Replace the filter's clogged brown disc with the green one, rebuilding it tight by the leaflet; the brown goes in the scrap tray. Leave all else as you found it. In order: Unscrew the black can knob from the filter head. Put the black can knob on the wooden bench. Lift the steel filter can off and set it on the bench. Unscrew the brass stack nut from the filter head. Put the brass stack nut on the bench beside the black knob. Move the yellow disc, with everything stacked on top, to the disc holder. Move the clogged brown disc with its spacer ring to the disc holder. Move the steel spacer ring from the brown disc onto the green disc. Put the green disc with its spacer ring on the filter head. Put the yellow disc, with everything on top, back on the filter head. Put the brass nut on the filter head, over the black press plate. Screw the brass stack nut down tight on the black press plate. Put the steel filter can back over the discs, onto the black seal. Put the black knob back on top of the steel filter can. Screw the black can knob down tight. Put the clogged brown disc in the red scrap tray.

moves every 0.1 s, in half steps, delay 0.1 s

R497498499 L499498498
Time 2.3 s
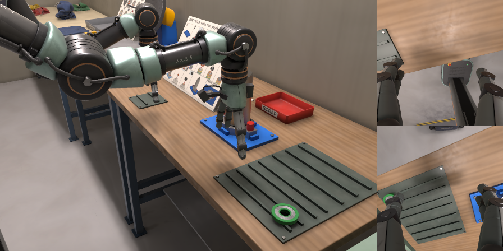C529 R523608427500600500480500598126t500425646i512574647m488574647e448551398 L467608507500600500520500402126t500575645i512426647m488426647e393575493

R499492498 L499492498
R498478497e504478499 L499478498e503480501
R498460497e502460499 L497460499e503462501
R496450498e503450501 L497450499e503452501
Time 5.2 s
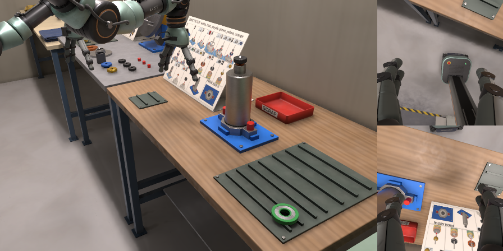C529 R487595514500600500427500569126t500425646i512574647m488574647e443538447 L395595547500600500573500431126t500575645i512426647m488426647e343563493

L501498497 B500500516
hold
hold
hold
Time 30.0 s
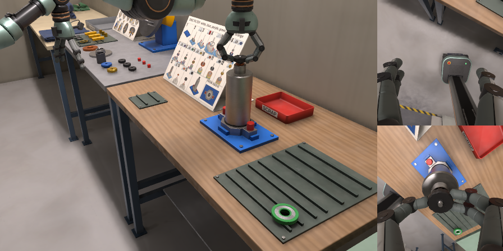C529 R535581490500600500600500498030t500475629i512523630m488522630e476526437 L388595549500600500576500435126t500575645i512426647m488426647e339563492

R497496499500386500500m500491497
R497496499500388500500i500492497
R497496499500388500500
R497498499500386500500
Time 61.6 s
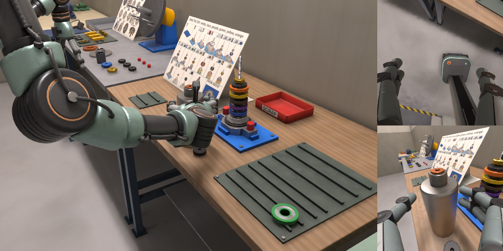C529 R499601464494521598600505505072t500449645i512539641m488538640e448554361 L388595548500600500576500435126t500575645i512426647m488426647e339563492

R513468498474518537500t500509491m500497495
R514472510474520537500t500510488i500502501m500498498
R513472513474520537500t500511492i500496500m500500501
R512474514474522537500t500511500i500487498m500495499
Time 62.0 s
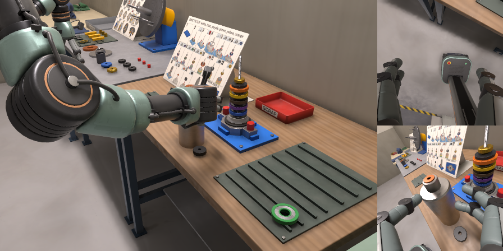C529 R503595462498537593595531490060t500462637i512546647m488531631e453547353 L388595549500600500576500435126t500575645i512426647m488426647e339563492

R512474514476524536500t500497502i500495495m500499499
R512474514476526536500t500496498i500490485
R512474514476530536500t500497495i500493486
R513472515475534534500t500501494i500499493m500501500
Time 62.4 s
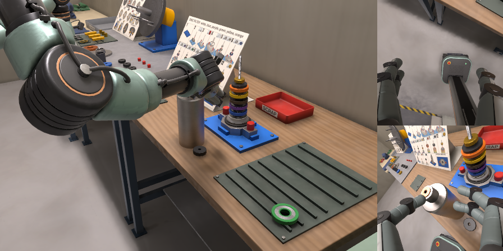C529 R506591465501553585580550468050t500466635i512536641m488529630e458544353 L388595548500600500576500435126t500575645i512426647m488426647e339563492

R515472514475536534500t500502497i500498496
R517468518473542535500t500502499
R518466519470550538500t500506501i500494497m500494498
R523464523467556537500t500501500i500499499m500500501
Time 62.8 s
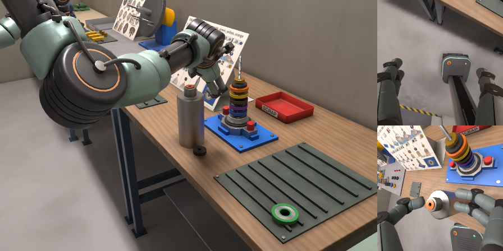C529 R509585468506569572553559439046t500467629i512531631m488530630e461546360 L388595548500600500576500435126t500575645i512426647m488426647e339563492

R528464530466562538500t500501500m500501501
R537466536464566537500t500498500i500502501m500503501
R544468543460568534500t500499500
R546474546462560529500
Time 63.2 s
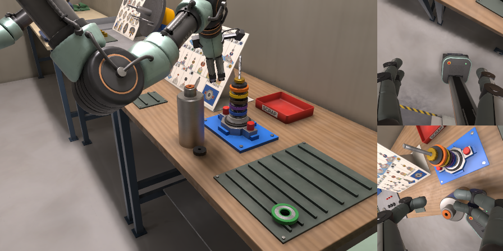C529 R517579474512586549504549413043t500470630i512529630m488529631e465552384 L388595548500600500576500435126t500575645i512426647m488426647e339563492

R547480548464550525500
R545486544466542521500
R542488539470536516500
R537492536475528513500
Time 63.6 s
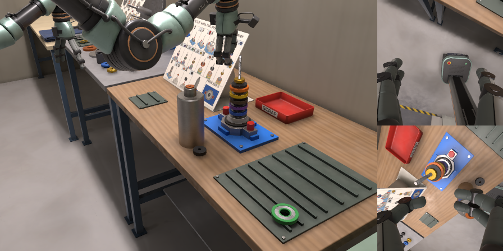C529 R527575483507598520461521410044t500469630i512530631m488530631e470545418 L388595549500600500576500435126t500575645i512426647m488426647e339563492

R533494531478524510500
R525494522483518507500
R515494514488512503500
R506496505
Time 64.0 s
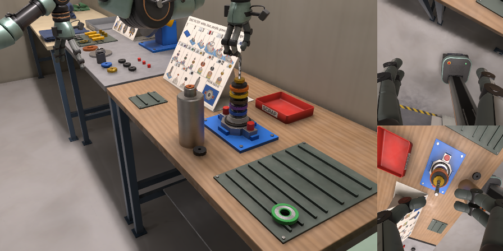C529 R535574490500600503444503417044t500469630i512530631m488530631e475528435 L388595549500600500576500435126t500575645i512426647m488426647e339563492

R500498500499502498500
hold
R498498497500500500500
hold
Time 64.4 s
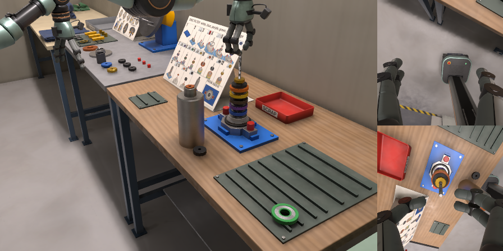C529 R536574490500600500442500419044t500469630i512530631m488530631e476525437 L388595549500600500576500435126t500575645i512426647m488426647e339563492

hold
R497508499t500504500i500496500m500496500
R497522499t500506498i500496499m500496499
R496536498500502500500t500503500i500497500m500497500
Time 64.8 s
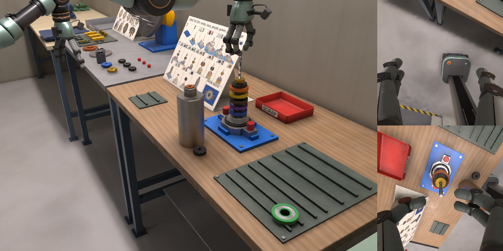C529 R536575491500600500442500418043t500470630i512530631m488529631e476524438 L388595549500600500576500435126t500575645i512426647m488426647e339563492

R498546497t500504499i500497499m500497499
R498554497502502499500t500508497i500493497m500493497
R498552497502502499500t500500499i500498500m500498500
R496552498500504500500t500497501i500502501m500502501
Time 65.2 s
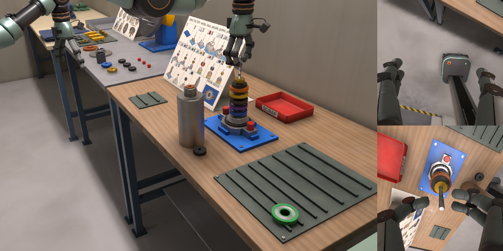C529 R536584491500600500441500419032t500476628i512525630m488524629e476525438 L388595549500600500576500435126t500575645i512426647m488426647e339563492

R497548499
R496540498i500502501
R496528498
R498512497502502499500
